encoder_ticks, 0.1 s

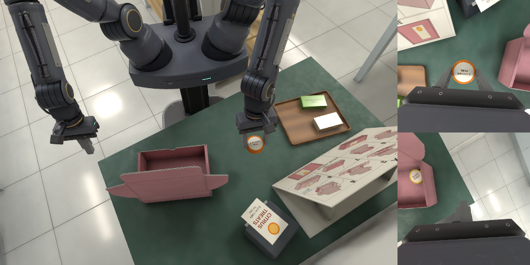R joints 25 19 7 113 -34 30 7, 442 -345 162, 26 -1 -97, -3 -100 0, 0. L joints -7 35 -2 113 -50 27 50, 477 179 126, 26 2 -97, 6 -100 0, 57. Torso joints 566. Base. Camera 835 21 886, -48 -2 -87, 11 99 -8
2329,2270,2124,3339,1662,2389,2131,0,1971,2441,2025,3335,1479,2358,2618,57,566,0,0,2048

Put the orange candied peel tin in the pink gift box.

2330,2270,2125,3339,1663,2389,2130,0,1899,2490,2039,3280,1498,2398,2663,55,566,0,0,2048
